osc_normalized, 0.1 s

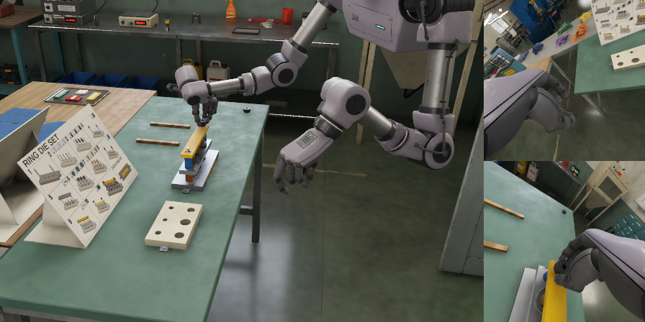R 443 -433 156, 0 -1 -100, -76 -65 0, 25, tips 15 27 124, 22 67 126, 5 66 126, -12 43 56, -28 40 51. L 438 311 314, 0 0 -100, -100 0 0, 36, tips 15 -21 124, 23 -72 125, 5 -72 126, -11 -40 66, -27 -37 59. Base. Camera 873 1113 869, -31 -82 -48, -94 35 2

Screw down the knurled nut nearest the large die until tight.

[0.000, 0.001, -0.003, 0.002, -0.001, 0.063, 0.75, -0.009, -0.069, 0.019, 0.003, 0.035, 0.007, 0.000, 0.038, 0.013, 0.000, 0.000, 0.000, 0.000, 0.000, 0.000, 0.000, 0.000, 0.000, 0.000, 0.000, 0.000, 0.25, 0.000, 0.000, 0.000, 0.000, 0.000, 0.000, 0.000, 0.000, 0.000, 0.000, 0.000, 0.000, 0.000, 0.000, 0.000, 0.000, 0.000, 0.000]
